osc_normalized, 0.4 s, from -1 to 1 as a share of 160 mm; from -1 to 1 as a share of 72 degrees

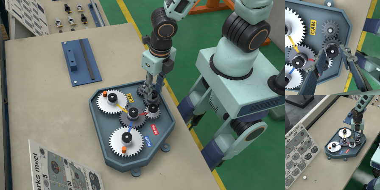R 298 -32 101, 0 -1 -100, -91 -42 0, 40. Base. Camera 605 551 828, -27 -60 -75, -94 34 7

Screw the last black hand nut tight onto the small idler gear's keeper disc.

[0.000, 0.000, 0.000, 0.000, 0.000, 0.000, 0.76, 0.000, 0.000, 0.000]
